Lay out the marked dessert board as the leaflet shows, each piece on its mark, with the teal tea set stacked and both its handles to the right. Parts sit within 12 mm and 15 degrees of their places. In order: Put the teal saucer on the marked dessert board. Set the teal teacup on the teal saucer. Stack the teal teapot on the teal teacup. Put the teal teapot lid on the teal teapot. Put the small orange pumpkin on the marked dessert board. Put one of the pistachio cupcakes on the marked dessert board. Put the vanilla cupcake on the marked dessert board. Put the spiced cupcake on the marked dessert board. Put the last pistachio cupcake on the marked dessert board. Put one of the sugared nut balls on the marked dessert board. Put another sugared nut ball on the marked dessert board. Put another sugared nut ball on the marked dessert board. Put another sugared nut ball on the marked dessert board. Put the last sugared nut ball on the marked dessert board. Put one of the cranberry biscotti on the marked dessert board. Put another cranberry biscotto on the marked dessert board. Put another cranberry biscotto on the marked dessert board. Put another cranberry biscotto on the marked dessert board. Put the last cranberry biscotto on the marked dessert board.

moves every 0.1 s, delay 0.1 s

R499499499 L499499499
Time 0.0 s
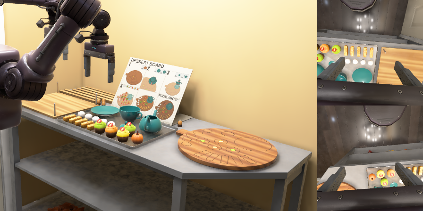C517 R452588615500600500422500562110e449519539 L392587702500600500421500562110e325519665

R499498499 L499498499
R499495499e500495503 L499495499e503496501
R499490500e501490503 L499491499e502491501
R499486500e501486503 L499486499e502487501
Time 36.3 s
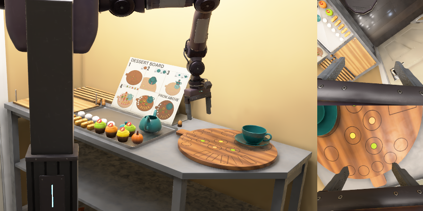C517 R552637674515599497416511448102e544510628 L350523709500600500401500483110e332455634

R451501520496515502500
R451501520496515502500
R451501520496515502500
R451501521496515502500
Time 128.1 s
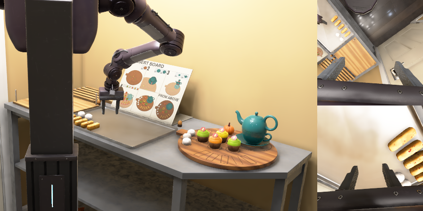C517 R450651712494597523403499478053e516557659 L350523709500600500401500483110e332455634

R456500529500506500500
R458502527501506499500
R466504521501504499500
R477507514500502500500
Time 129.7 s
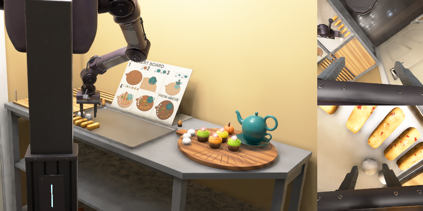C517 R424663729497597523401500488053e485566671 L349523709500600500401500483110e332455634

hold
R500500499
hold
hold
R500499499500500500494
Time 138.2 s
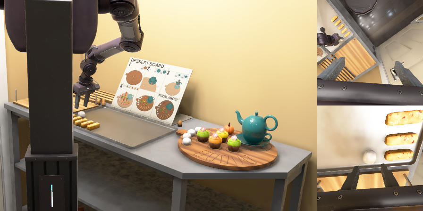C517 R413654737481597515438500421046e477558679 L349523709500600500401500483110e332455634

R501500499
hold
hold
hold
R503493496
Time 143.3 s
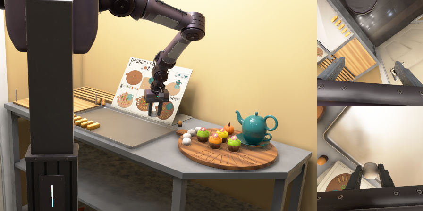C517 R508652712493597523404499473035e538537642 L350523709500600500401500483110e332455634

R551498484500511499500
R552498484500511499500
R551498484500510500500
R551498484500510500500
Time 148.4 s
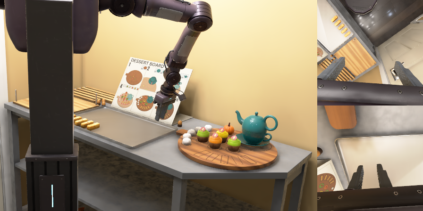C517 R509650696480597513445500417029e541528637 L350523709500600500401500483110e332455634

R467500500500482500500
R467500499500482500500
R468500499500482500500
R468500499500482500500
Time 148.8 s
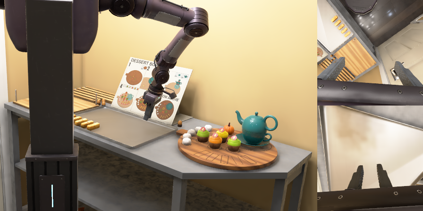C517 R495651696477597507470500405029e539534641 L350523709500600500401500483110e332455634

R468500499500482500500e490513516
R468500499500481500500
R468500499501481500500
R468500499500482500500
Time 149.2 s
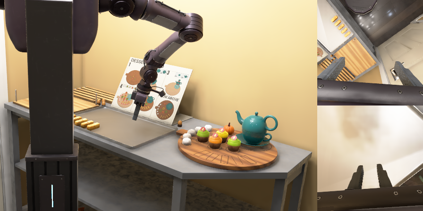C517 R481651696475597500499500400029e535540647 L350523709500600500401500483110e332455634

R468500499500482500500
R468500499500482500500
R469500498500482499500
R469500499500482499500
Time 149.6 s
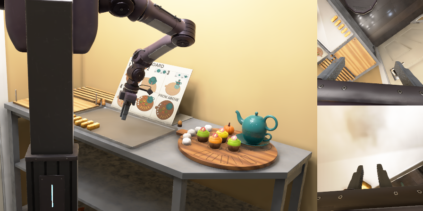C517 R467652695476597493527500404029e528546654 L350523709500600500401500483110e332455634

R468500499500482500500
R468500499500482500500
R469500499500482500500
R469501499500481500500
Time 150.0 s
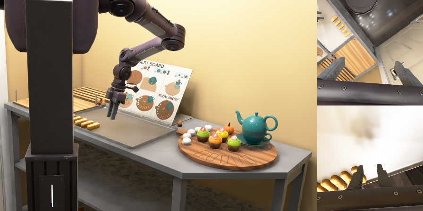C517 R453652695479597487553500415029e519552662 L350523709500600500401500483110e332455634

R470502499500481500500
R471504499501484500500
R475508500501488500500
R483507499500492500500
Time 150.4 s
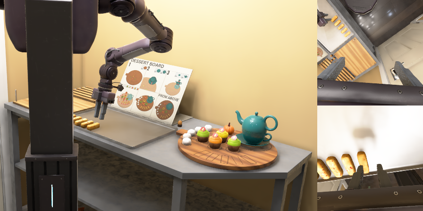C517 R440654695484597482574500433029e507556669 L349523709500600500401500483110e332455634

R492503499
hold
hold
hold
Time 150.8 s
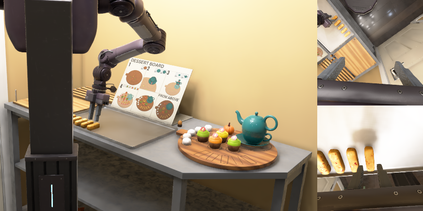C517 R435656695485597481579500439029e501557671 L349523709500600500401500483110e332455634

hold
R500511499
R500521499500500500488
R500520499
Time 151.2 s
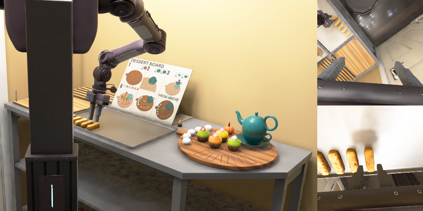C517 R435656695485597481579500439029e501558671 L349522709500600500401500483110e332455634

R500513499
R500506499
R501502499
hold
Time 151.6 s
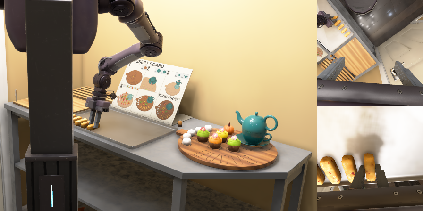C517 R435664695485597480579500439021e498560671 L349523709500600500401500483110e332455634

hold
R500501499500501500495
hold
hold
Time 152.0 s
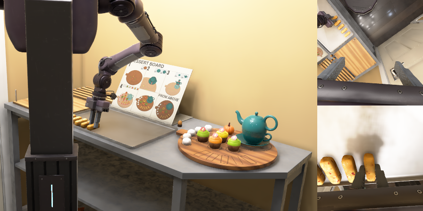C517 R435664695485597481579500438020e498560671 L349523709500600500401500483110e332455634

hold
R502489498
R507477495e514488501
R520473488
R534477479500501500500
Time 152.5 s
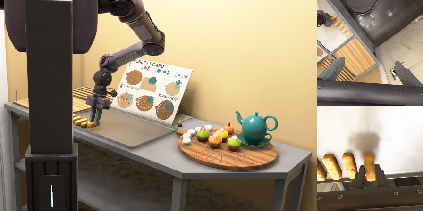C517 R436659694485597481578500438020e502558671 L349523709500600500401500483110e332455634

R542484474500502500500
R545491473500502500500
R545495473500502500500
R545496473499502500500
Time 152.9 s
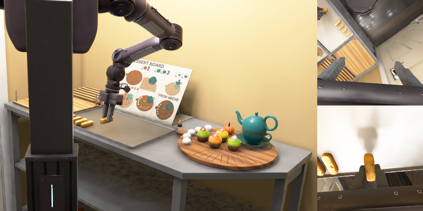C517 R451652686485597482577500436020e520550661 L349522709500600500401500483110e332455634

R544497473499502500500
R544497473500502500500
R545496472500502500500
R545496472500502500500
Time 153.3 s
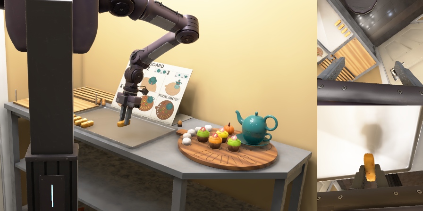C517 R474651673484597482575500434020e534540649 L350523709500600500401500483110e332455634

R544497472500502500500
R544497473500502500500
R545496473500502500500
R544496473500502500500
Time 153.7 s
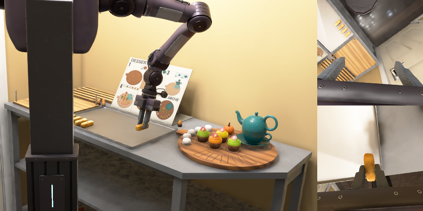C517 R492650663483597482573500432020e541527638 L350522709500600500401500483110e332455634

R544497472
R544496473500502500500
R545496473
R545496473500502500500
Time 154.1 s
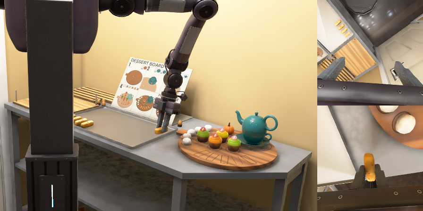C517 R515648651483597483571500429020e544515630 L350523709500600500401500483110e332455634

R544497472500502500500
R544497472500502499500
R544499473501502499500e500494494
R543503474501502500500
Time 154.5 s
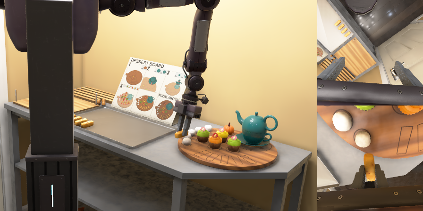C517 R536647639482597483569500427020e544507627 L350523709500600500401500483110e332455634

R537512477500502500500
R530521480
R518523489
R506520496
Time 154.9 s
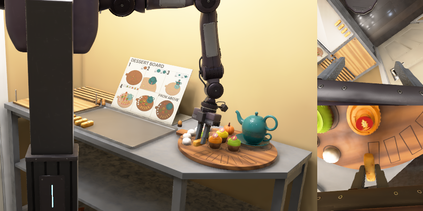C517 R553653630481597484567500425020e544512628 L350522709500600500401500483110e332455634

R500515498
R499509498500500499512
R499504499
hold
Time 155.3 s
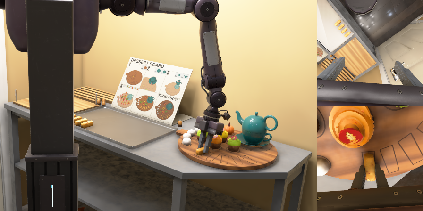C517 R555660629482597483567500426020e544519630 L350523709500600500401500483110e332455634

R500501499501500500500
hold
hold
hold
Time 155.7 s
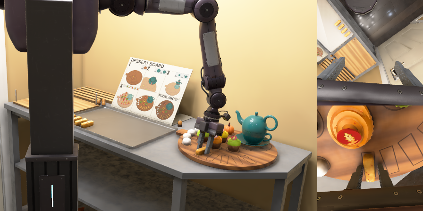C517 R555660629482597484567500426032e544520630 L350523709500600500401500483110e332455634

hold
hold
R499499499
R498493500
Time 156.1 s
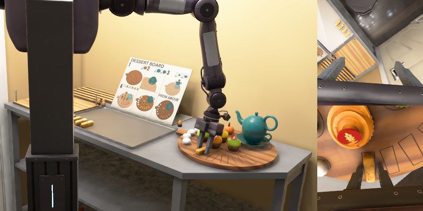C517 R555660629482597484567500426032e544519630 L350523709500600500401500483110e332455634

R495481502
R484476508
R468481517500499500500
R457489524
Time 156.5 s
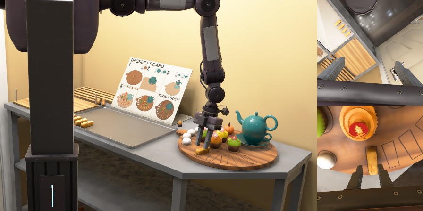C517 R552654630482597484567500426032e544513628 L350522709500600500401500483110e332455634

R454495526500498500500
R455499526
R455500526499498501500
R455500526
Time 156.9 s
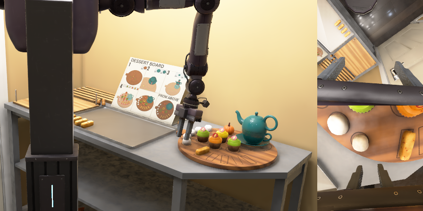C517 R532651642483597484569500427032e544512628 L349523709500600500401500483110e332455635

R455500526500498500500
R454500526
R454500525500498500500
R454500525500498500500
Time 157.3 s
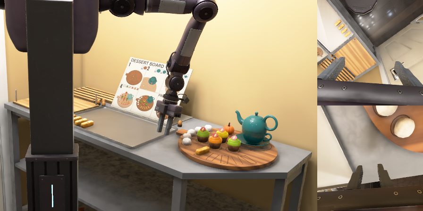C517 R512651653483597483571500429032e544519632 L350523709500600500401500483110e332455634

R454500526500498500500
R454500526500498500500
R455500526500498500500e486526526
R455500526500498500500
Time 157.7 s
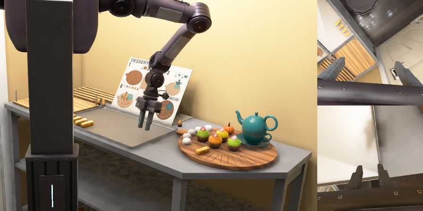C517 R494652663483597482573500431032e540531640 L350523709500600500401500483110e332455634

R455500527501498500500
R454500525
R454500525500498500500
R455500526
